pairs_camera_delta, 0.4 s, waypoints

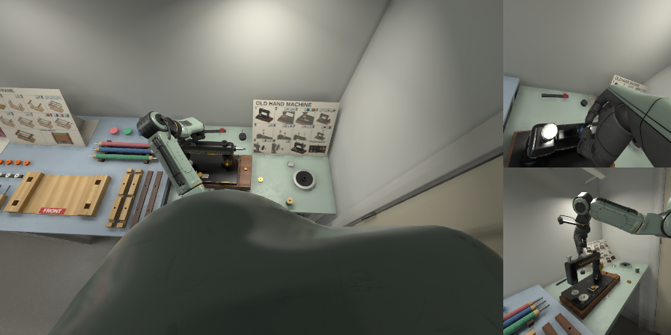R -253 -119 880, -3 46 89, 62 -69 38, 2, tips 22 40 129, 25 69 131, 8 53 81, -14 50 71. Base. Camera 982, 0 -47 -88

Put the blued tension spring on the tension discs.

position x=+0 y=+0 z=-1 rotation rx=+0.0 ry=+0.1 rz=+0.2 grip=+1 thumb thumb_x=+0 thumb_y=-1 thumb_z=+0 index index_x=+0 index_y=+1 index_z=+0 middle middle_x=+0 middle_y=+0 middle_z=+0 ring ring_x=+0 ring_y=+0 ring_z=+0 | base forward=+0 left=+0 turn_left=+0.0
